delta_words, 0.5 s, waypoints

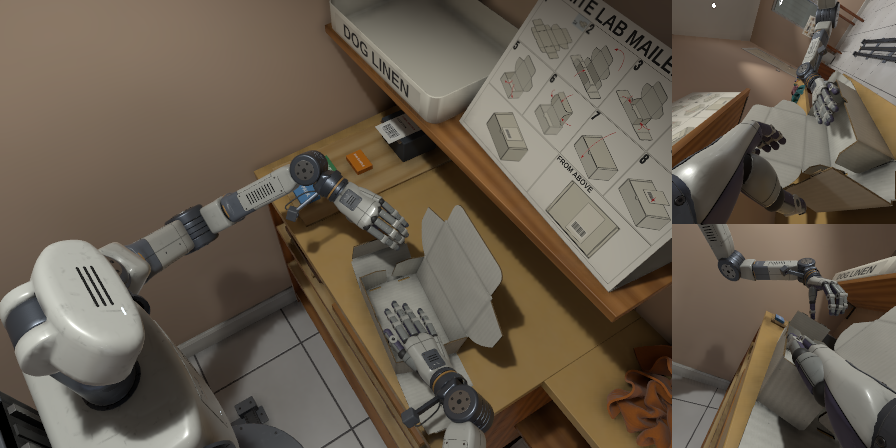R 60 1086 425, -30 88 37, -27 -45 85, 28, tips 49 106 74, 27 143 97, 4 153 102, -17 142 101, -40 123 85. L 32 948 642, 59 80 -8, -48 44 76, 81, tips 14 4 124, 21 -93 125, 4 -91 125, -12 -95 121, -28 -93 108. Base. Camera 1894, -6 81 58, 100 8 0

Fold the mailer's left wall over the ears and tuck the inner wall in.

R left 5 down 16 tipaway 1 open 1t502499500i500500501m500499500r499503496l500499500 L left 6 up 14 near 26 tipaway 2 ccw 17 tipleft 12 close 1t501497500i500498500m500497500r500500500l500497500 B500500500
